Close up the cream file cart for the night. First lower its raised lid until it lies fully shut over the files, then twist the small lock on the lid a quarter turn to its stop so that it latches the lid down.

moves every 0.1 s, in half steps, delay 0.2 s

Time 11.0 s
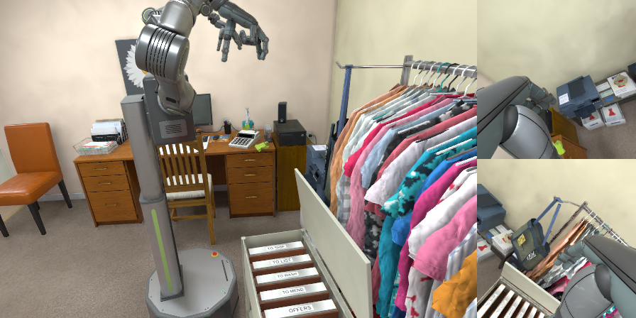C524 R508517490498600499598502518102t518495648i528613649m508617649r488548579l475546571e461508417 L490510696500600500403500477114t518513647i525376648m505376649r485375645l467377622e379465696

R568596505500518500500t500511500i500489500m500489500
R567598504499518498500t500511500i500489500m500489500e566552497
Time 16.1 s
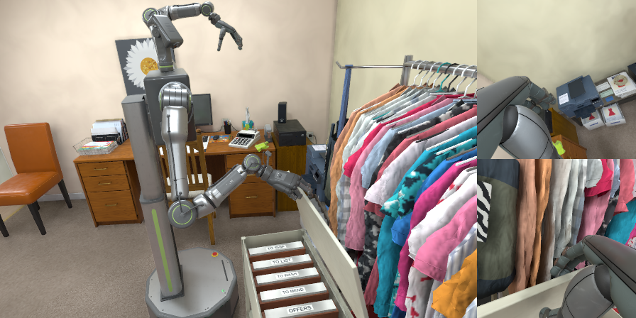C524 R555652489552583519570471435055t518520648i528591649m508593650r488548579l474546571e436646459 L490510696500600500403500477114t518513647i525376648m505376649r485375645l467377622e379465697

R396562481498512492500
R401568483496510493500
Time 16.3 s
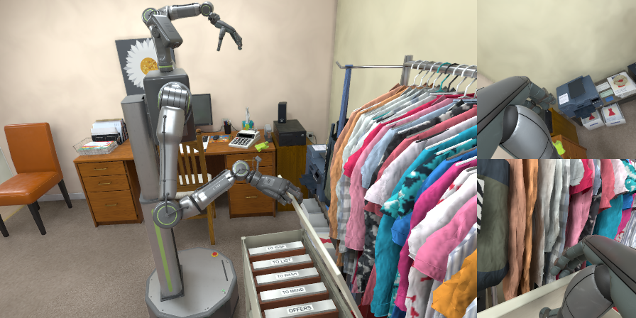C524 R543657487559580515564465432054t518520648i528591649m507591649r488548579l474546571e414648467 L489510696500600500403500477114t518513647i525376648m505376649r485375645l467377622e379465696

R407572485495508496500
R412576487494508496500m500501500
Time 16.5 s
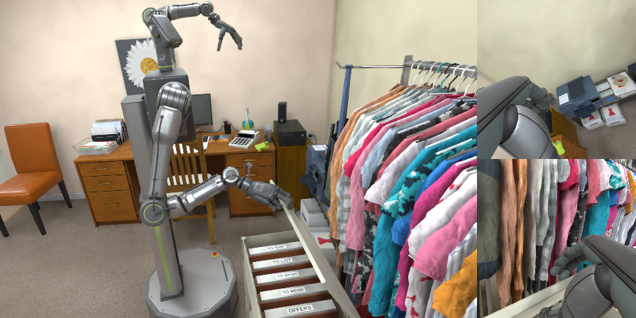C524 R534663485561578512561464430053t518520648i528591649m507590649r488548579l474546571e402647474 L490510696500600500403500477114t518513647i525376648m505376649r485375645l467377622e380465696

R418580488492506497500
R423586490489504501500t500502500
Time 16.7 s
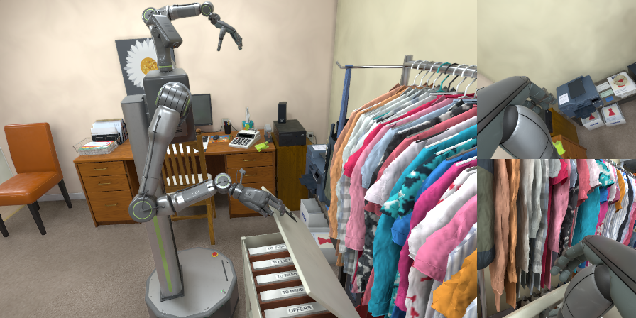C524 R527669484562578509559461429054t518519648i528591649m507590649r488548579l474546571e392645480 L490510696500600500403500477114t518513647i525376648m505376649r485375645l467377622e380465696

R430590491487500505500
R436594493486500507500t501503500
